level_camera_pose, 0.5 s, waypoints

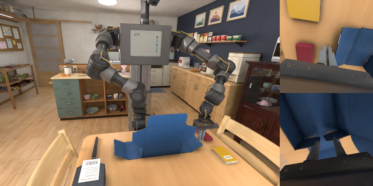R 8 498 683, 3 99 -15, 18 -15 -97, 41. L 400 542 766, -1 100 -2, -99 -1 -11, 4. Base. Camera 1290, 1 31 95, 100 -2 0
R502624421503599485518485403041 L600636442499600498401499489004 B500500500

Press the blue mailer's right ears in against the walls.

R502627421503599487519487403043 L600640441500600500402500482007
